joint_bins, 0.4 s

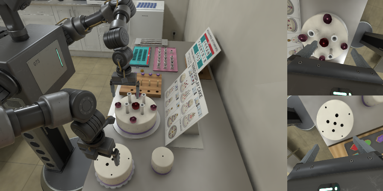R joints 123 43 -124 120 -66 16 -101, 463 -301 986, 0 5 -100, 99 -10 0, 110. L joints 116 9 -108 107 -64 19 104, 468 34 1003, 1 -9 -100, -100 -7 0, 110. Torso joints 709. Base. Camera 670 -595 1579, -13 74 -66, 98 17 0

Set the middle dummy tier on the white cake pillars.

98 132 128 95 137 122 46 255 110 96 135 103 144 108 154 255 128 128 128 128
